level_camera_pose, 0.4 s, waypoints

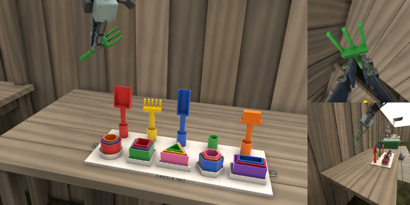R -188 165 888, -26 84 48, 40 54 -74, 15. Base. Camera 1202, 0 39 92, 100 -1 0
R453541472474584548540554426015 B500500500

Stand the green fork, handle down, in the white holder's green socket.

R472535459493582557572544446000
